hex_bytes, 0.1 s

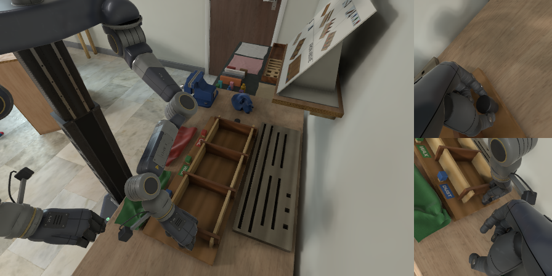R -297 558 179, 5 100 1, 98 -5 17, 22, tips 15 21 124, 15 73 126, 6 43 74, -10 41 66, -22 39 59. L -67 669 184, 0 100 0, -86 0 52, 13, tips 15 -27 124, 16 -66 125, 7 -45 69, -9 -41 62, -22 -40 56. Base. Camera 720, 1 74 68, 100 -1 0

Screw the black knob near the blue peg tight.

800800800800800800C33800800800800800800800800800800800800800800800800800800800800800FFF7ED7ED80080F808801800800800800800800800800800800800800
